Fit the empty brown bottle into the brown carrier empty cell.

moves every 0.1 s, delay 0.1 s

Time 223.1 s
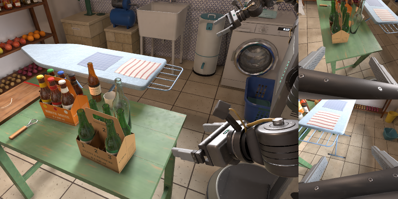C535 R597590555420557520506475597110e711547562 L526591340446558561575500566110e617571270

hold
B501500496
B505500486
B510500472
R500501502 L498500502 B514499458
L498500503 B518499446
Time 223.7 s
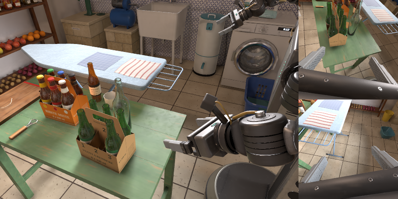C535 R605589561422557526513474596110e719547559 L518591352451558565580500560110e603571276

B521499438
L500500501 B523499431
R501500500 B524498426
L500500501 B525498425
B526498427
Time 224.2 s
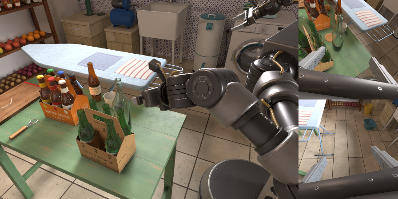C535 R635589577431557545537475589110e745548546 L497591399470558576593499538110e559571303

B524498432
B521499439
B517499448
R500499499 B514499459
L501499498 B510499472
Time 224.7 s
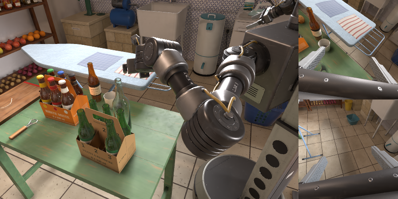C535 R662590585442557559555475579110e763548532 L490591440486558580599500517110e530571333

L500500498 B505500486
R498500499 L499500497
R499499498
hold
hold
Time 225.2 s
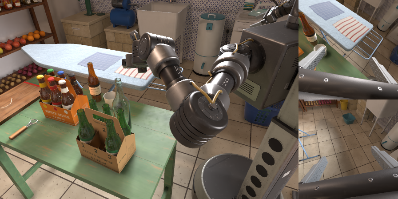C535 R665589586444557560557474578110e765547530 L489591444488558581599500515110e527571336

hold
L501500501
hold
hold
hold
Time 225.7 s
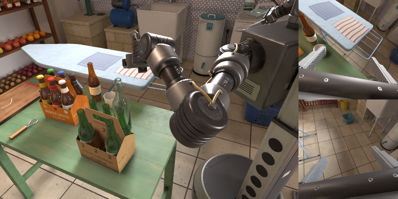C535 R665590586444557560557475578110e765547530 L490591444488558581599500515110e527571336

L488500508498496499460
L474500515496491498460
L462501522495487496460
L456501526494483496462
L455502527493482496500
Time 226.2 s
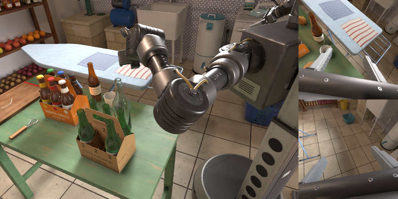C535 R665590586444557560557475578110e765547530 L475591453478564573595496532063e513565347

L456502526493482496500e454497548
L457503525493482496500e456502553
L460503524494483496500e461506555
L472504516495487497500e473508541
L485503509497492499500e484509527
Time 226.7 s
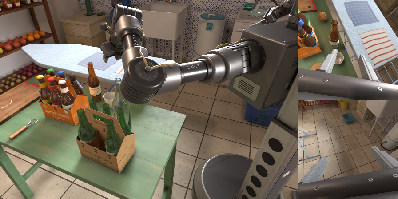C535 R665590586444557560557475578110e765547530 L454593465464574557581494558054e493566372

L492500504498495500500e492503517
L493500503498496500500e494502513
L492502503498496499500e496499510
L491502504499496499500e499491505
L492502505499496499500e501482503
